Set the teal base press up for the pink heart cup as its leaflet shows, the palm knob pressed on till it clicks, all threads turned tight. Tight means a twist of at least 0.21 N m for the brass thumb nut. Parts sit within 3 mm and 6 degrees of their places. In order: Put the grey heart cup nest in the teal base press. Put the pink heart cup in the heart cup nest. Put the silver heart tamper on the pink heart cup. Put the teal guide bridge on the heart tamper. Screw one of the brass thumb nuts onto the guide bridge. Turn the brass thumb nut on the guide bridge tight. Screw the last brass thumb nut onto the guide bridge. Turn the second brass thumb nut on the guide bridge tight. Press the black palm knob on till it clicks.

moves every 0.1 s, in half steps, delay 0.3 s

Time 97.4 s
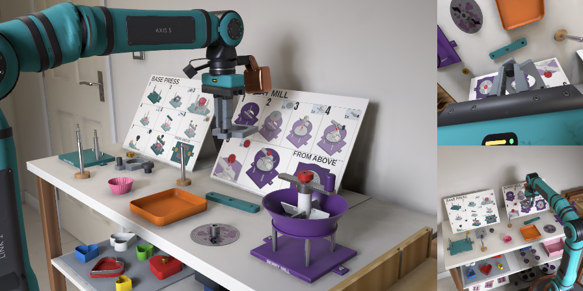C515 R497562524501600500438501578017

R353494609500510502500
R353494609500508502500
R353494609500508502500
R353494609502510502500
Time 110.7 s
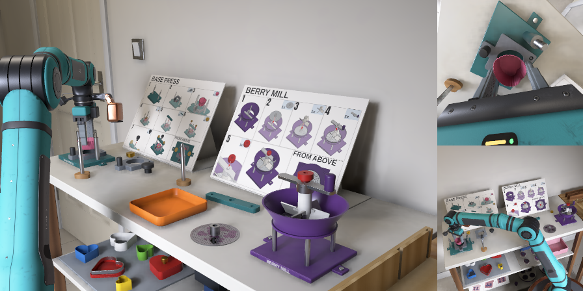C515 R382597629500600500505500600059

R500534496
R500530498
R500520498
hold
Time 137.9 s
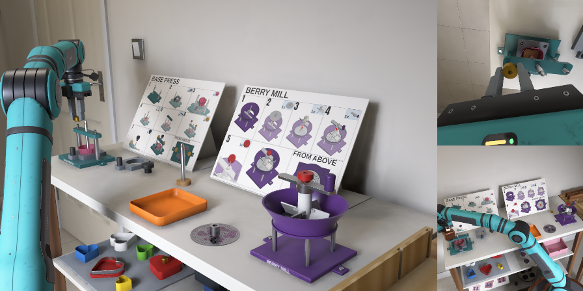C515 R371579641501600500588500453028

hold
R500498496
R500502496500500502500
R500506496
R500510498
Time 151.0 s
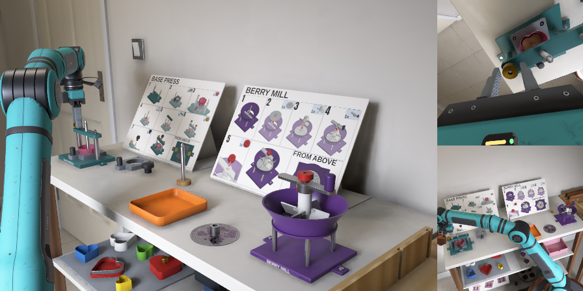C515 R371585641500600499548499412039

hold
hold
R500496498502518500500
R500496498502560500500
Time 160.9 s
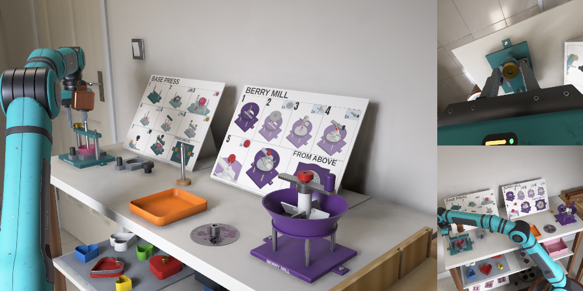C515 R371585641500600500581500559041

R542422450500470500500
R566440421500452500500
R587464398500436500500
R603490385500428500500
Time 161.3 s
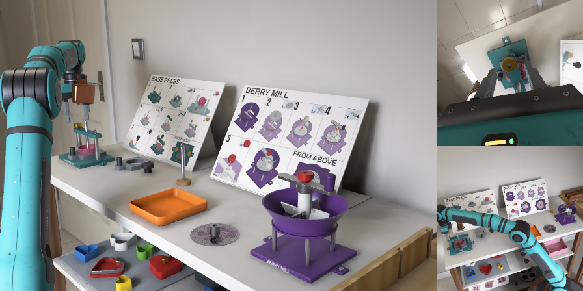C515 R372578640500600500580500561056

R609506379500424500500
R611514379500422500500
R613518379500422500500
R615518379500422498500
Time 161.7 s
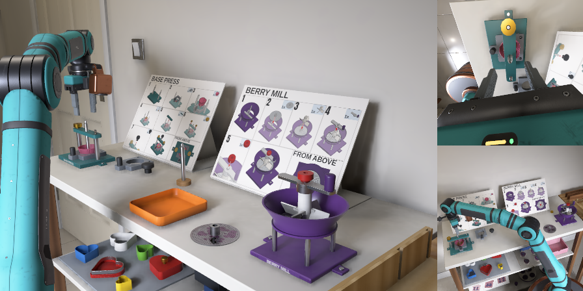C515 R385571626500600500557500582056

R615518379500422498500
R615518381500422498500
R617518383500422498500
R619518384500422498500
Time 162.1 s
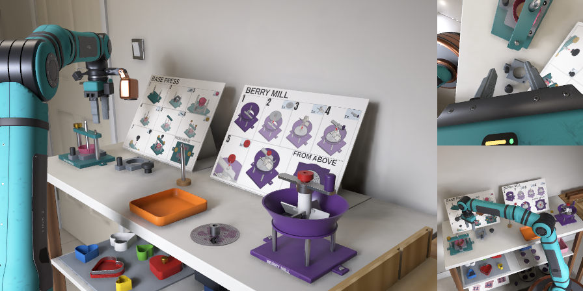C515 R403575607499600500516501599056

R619518384500420498500
R619518384500420500500
R619518386500422500500
R621518386500422498500
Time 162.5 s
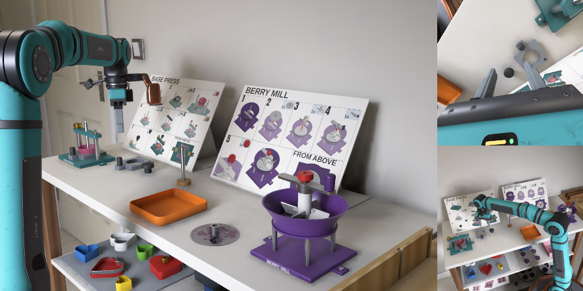C515 R423578588500600500471500596056

R623518388500422498500
R625518390500422498500
R625518392500422498500
R625518392500422498500
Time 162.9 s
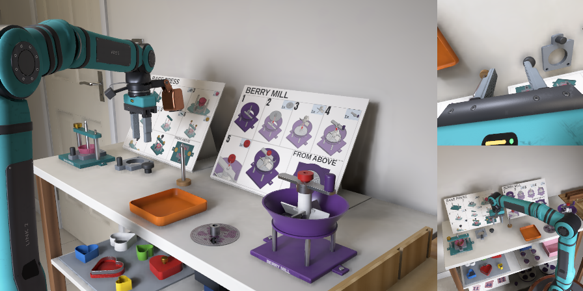C515 R442582569499600500432500574056

R627518392500420498500
R627518394500420498500
R629518396500420498500
R629518398500422500500
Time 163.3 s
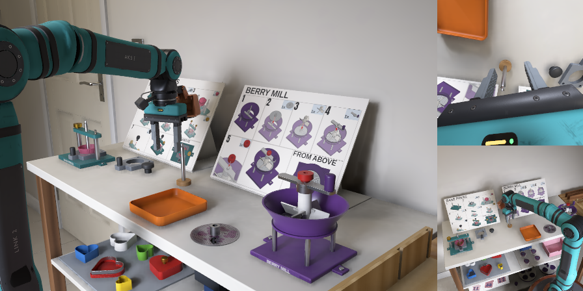C515 R463585552500600500407500537056

R631518398500422500500
R631518398500422498500
R634518400498422498500
R634518402498422498500
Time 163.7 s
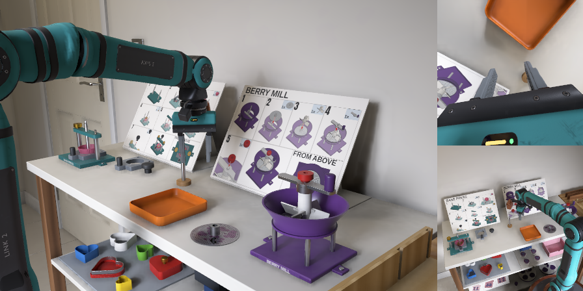C515 R484588535500600500400500493056

R636520404498422498500
R636520404500422498500
R636518406500420498500
R638520406498420498500
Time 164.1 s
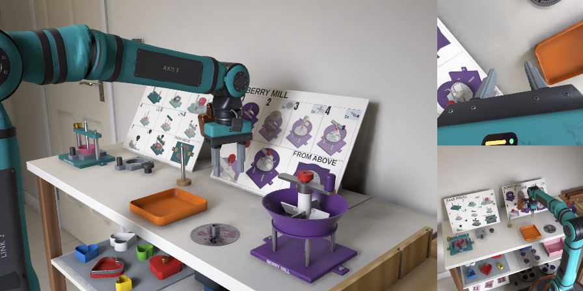C515 R505592519500600501413500450056

R636520410498422498500
R630526414498428498500
R615530425498436498500
R586538444498452498500
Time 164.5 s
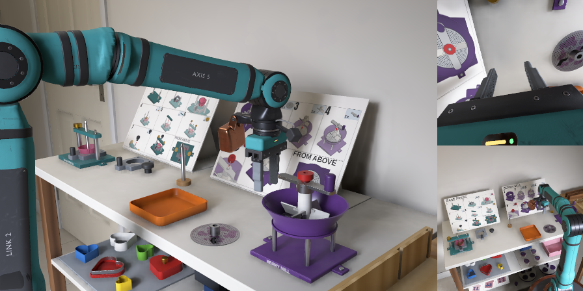C515 R527595503500600501444501417056

R556540465498468498500
R529528483
hold
hold
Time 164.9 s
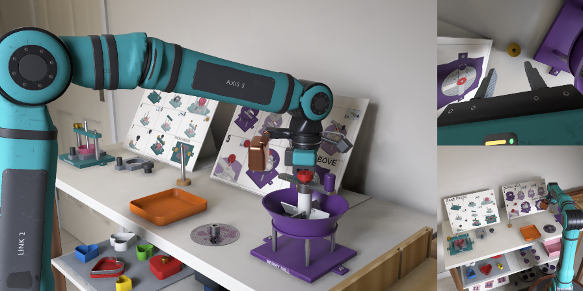C515 R546601491499600501478501402056

hold
hold
hold
R498496502
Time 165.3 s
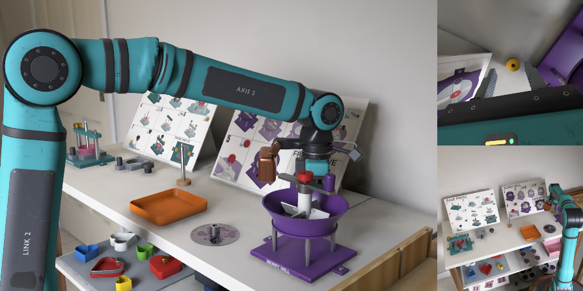C515 R550604488500600500485500401056

R496498504
hold
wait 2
R498498500
R498510500500498500500
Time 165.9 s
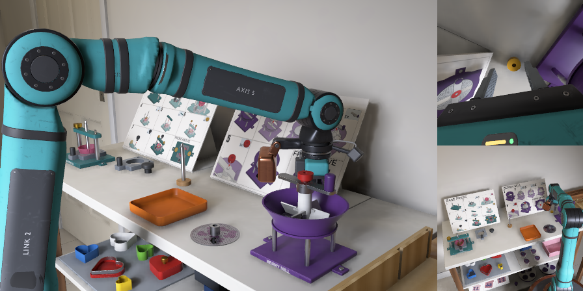C515 R550605489500600500485500401056

R498524500500496500500
R498534500
R498532498
R498522498
hold
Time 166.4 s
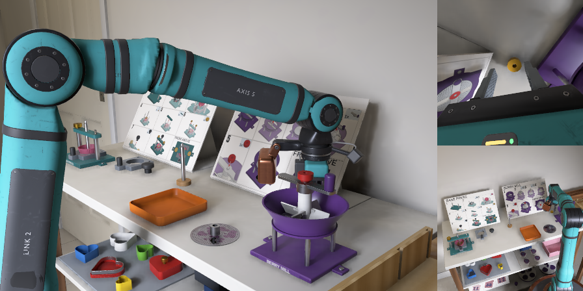C515 R550606489500600500486500401056

hold
R498498500500500500496
hold
R498498500500500500460
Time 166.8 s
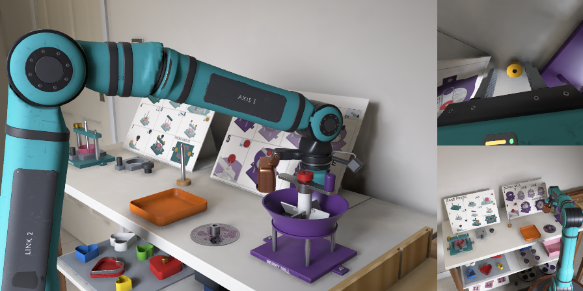C515 R550611489500600500487500401056

R498498500500500500460
R498498500500500500470
hold
hold
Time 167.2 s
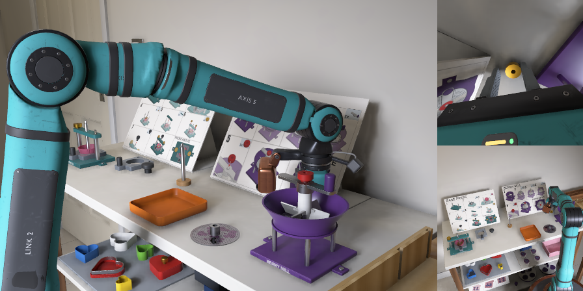C515 R550611489500600500487500401030

hold
R496468500
R490438504500498500500
R471404515500494500500
R447392528500490500500
R414404550500484500500
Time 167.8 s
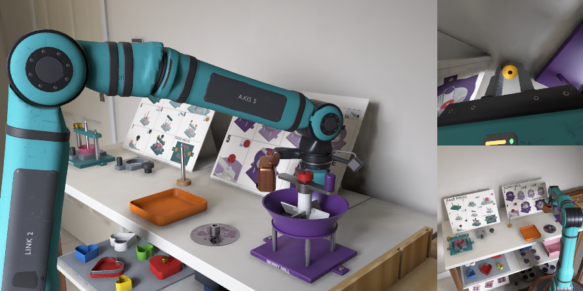C515 R550609489500600500487500401028

R385428567500480500500
R366452580500476500500
R356470585502474500500
R354480589502472500500
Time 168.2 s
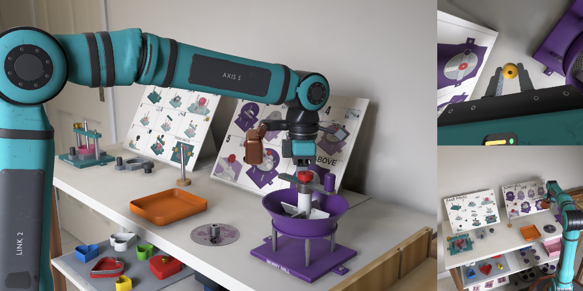C515 R541593494500600500493500400028

R354484591502472502500
R356484595500472502500
R356484595500472502500
R356484597502472502500
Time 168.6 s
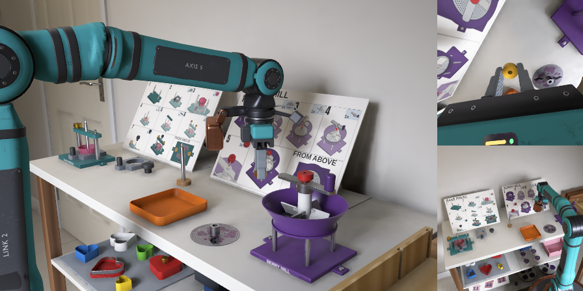C515 R518588508501600500507500400028

R358484599502472502500
R360486600502474502500
R361486602502474502500
R363486604502472502500
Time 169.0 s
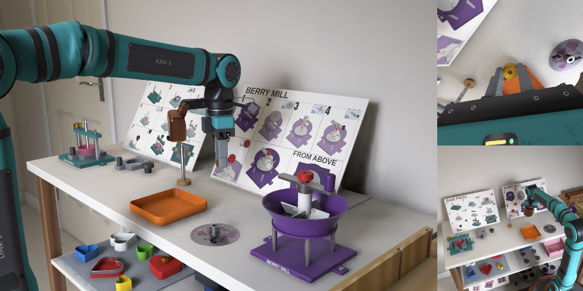C515 R495586524501600500523499403028

R363484604502472502500
R365484606500472502500
R365484608500472502500
R367486610500472502500
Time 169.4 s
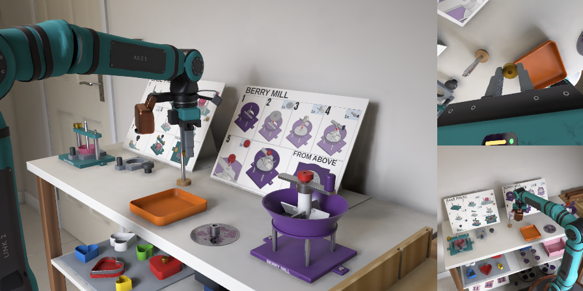C515 R473584541501600500537500407028

R369486612502472502500
R371486614502472502500
R371486614502472502500
R373484616502472502500
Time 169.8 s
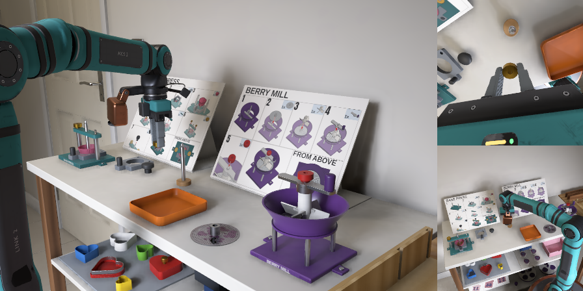C515 R451581559500600499551499414028

R373484618502472500500
R375484620502472500500
R377486622500472502500
R379486622500472502500
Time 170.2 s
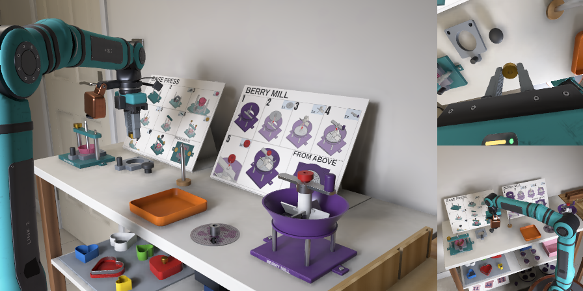C515 R431579578500600500564500423028

R381488622500474502500
R387492617502474502500
R397498609502476502500
R422512584502482500500
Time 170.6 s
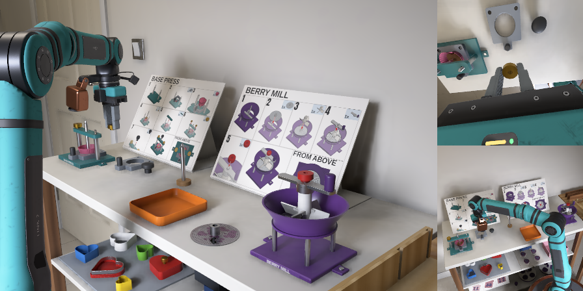C515 R411577597500600499575499434028

R447524558502488500500
R471522531
hold
hold
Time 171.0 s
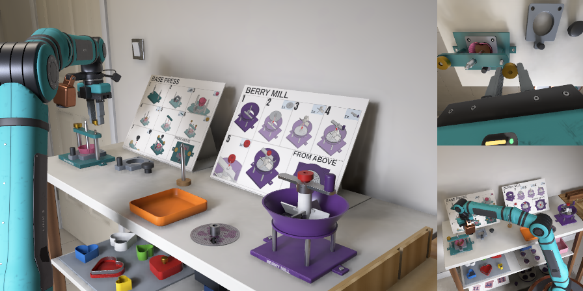C515 R395578614500600500583500444028

hold
hold
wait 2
R502496496
R502496494
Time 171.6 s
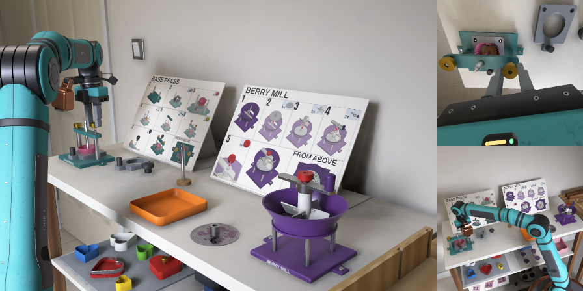C515 R393580617500600500584500445028

hold
hold
hold
hold
R500502498
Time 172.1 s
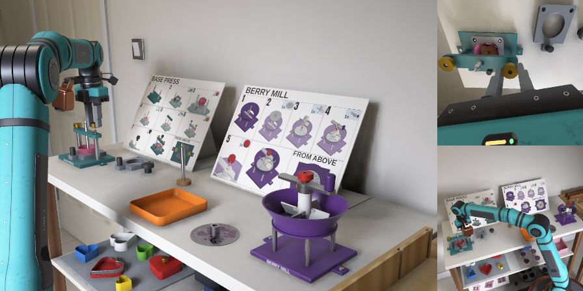C515 R393580617500600500584500445028

R500506498498500500500
R500510498
R500510498
R500510496
R500510496
R500512498
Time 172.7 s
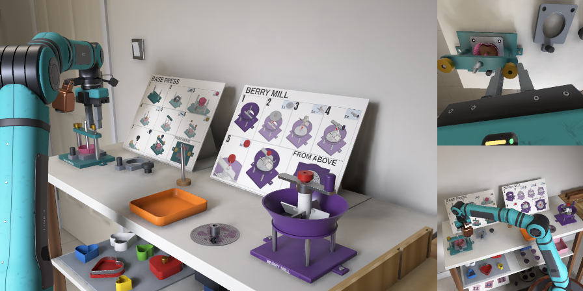C515 R393582617500600500584500445028

R500510498
hold
hold
hold
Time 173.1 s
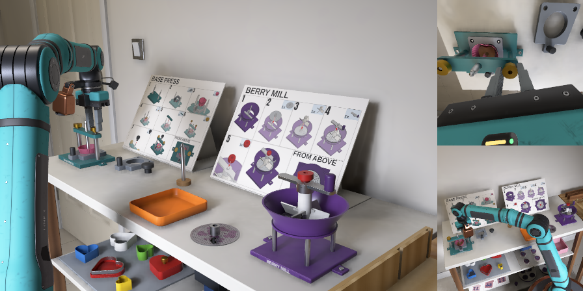C515 R393584617500600499584500445028

R500500498502544500500
R500500498502588500500
R500500498502624500500
R500500498502636500500
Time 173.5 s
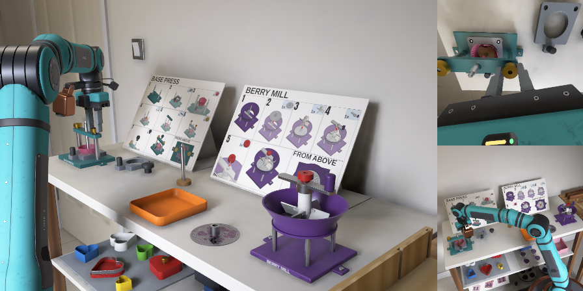C515 R393584617500600499583499445028

R500500498502640500500
R500500498502642500500
R500500498502642498500
R500500498502642498500
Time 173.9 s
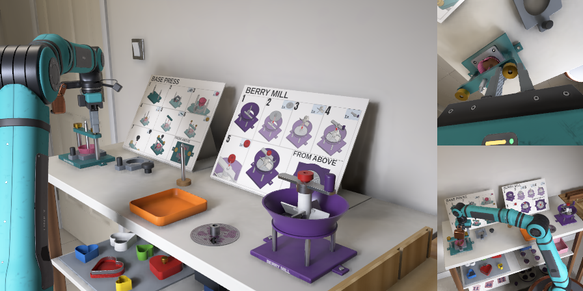C515 R393584617500600499532499405028

R500500498502642498500
R500500498502642498500
R500500498502642498500
R500500498500642498500
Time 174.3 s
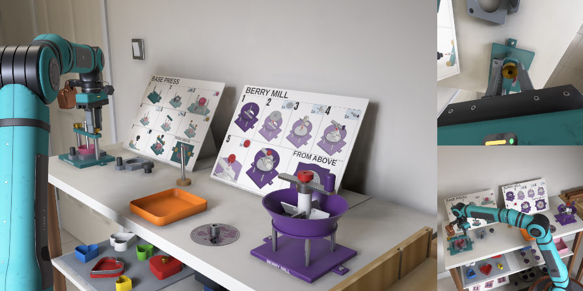C515 R393584617500600500454500411028

R500500498500642498500
R500500498500644498500
R500500498500644498500
R500500498500642498500
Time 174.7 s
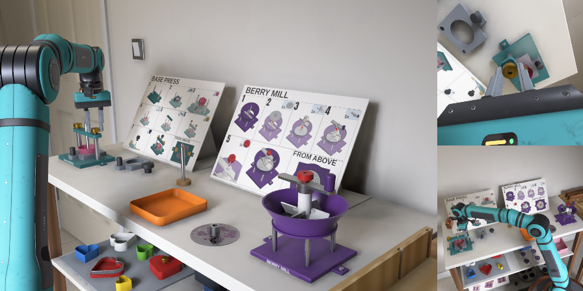C515 R393584617500600500404499471028

R500500498500642498500
R500500496498642498500
R500500496498642498500
R500500496498642500500
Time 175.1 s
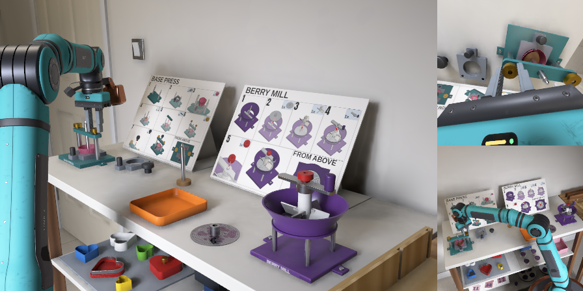C515 R393585617500600500413500549028

R500500496498642500500
R500500498498642500500
R500500498498642500500
R500500498498644500500
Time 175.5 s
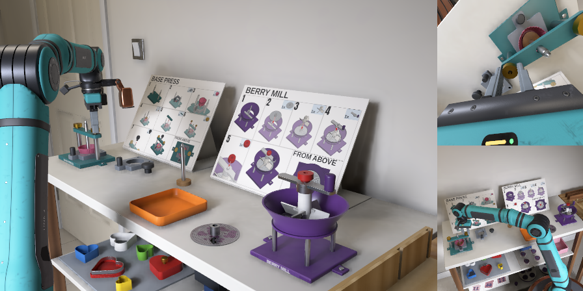C515 R393585617500600500475500597028

R500500498498644500500
R500500498498642502500
R500500498498614502500
R500500498500570502511
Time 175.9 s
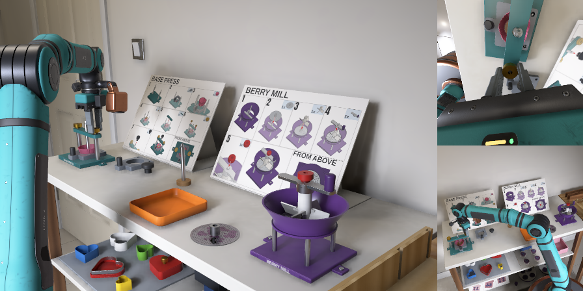C515 R393585617500600500553500585028

R500500498500504502500
R500500498498440502500
R498496496498392500500
R498496496500368500500
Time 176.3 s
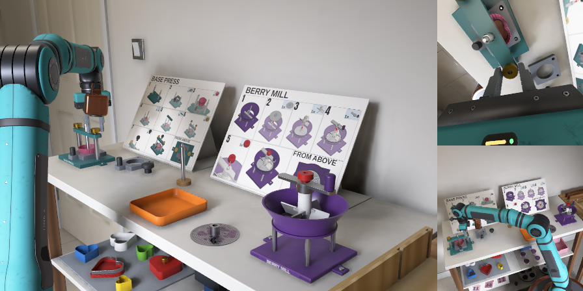C515 R393585617500600500591500542039

R498496496500360500500
R500496496500358500500
R500496496500356500500
R500496496502356500500
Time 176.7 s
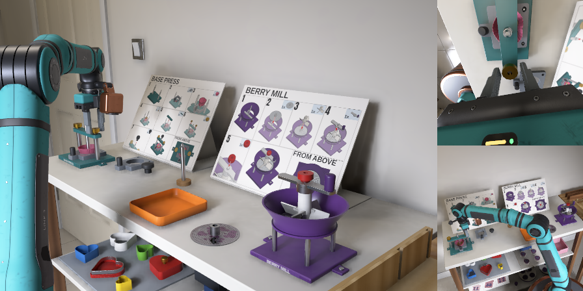C515 R393585617500600499553501585039

R500496496502356500500
R500496498502358500500
R500498498500358500500
R500498498500358500500
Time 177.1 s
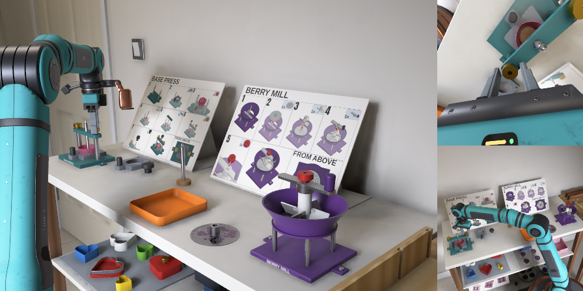C515 R393585617500600499474501597039

R500498498500356500500
R500496496500356500500
R500496496500356500500
R500496496500358502500
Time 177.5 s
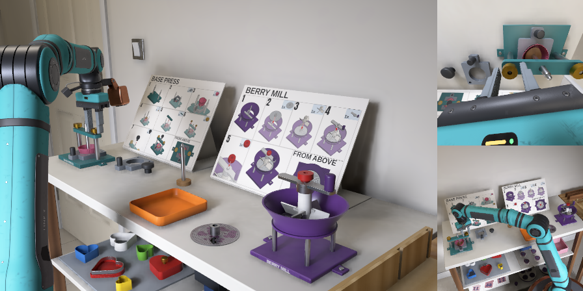C515 R393585617501600499412501548039

R502496498500358502500
R502496498500358502500
R500498498500358500500
R500498498500356500500
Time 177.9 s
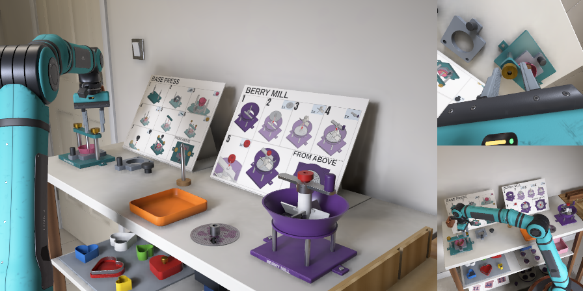C515 R393585617501600500405501469039

R500498498500356500500
R500496498500356502500
R500496498500358502500
R500496498500382500500
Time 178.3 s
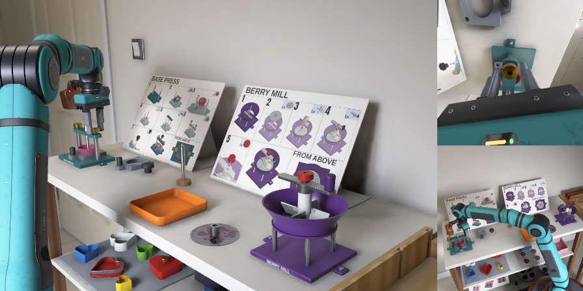C515 R393585617501600500458500409039

R500496498500426500500
R498496498500464500500
hold
hold
